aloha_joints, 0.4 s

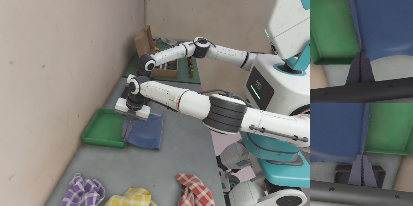R joints 101 10 -109 53 99 -72 -49, 662 -97 66, 26 1 -97, 97 1 26, 3. L joints 105 11 -117 57 -74 68 -46, 653 105 66, 26 0 -97, -97 -1 -26, 3. Torso joints 269. Base. Camera 484 626 624, 7 -81 -58, -99 -12 4
[1.839, 0.188, -2.050, 0.999, -1.291, 1.181, -0.808, 0.02, 1.759, 0.174, -1.900, 0.922, 1.728, -1.252, -0.850, 0.02, 0.269, 0.000, 0.000, 0.000]

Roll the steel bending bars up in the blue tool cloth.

[1.831, 0.192, -2.040, 1.007, -1.259, 1.231, -0.816, 0.04, 1.750, 0.188, -1.886, 0.945, 1.753, -1.300, -0.849, 0.04, 0.269, 0.000, 0.000, 0.000]
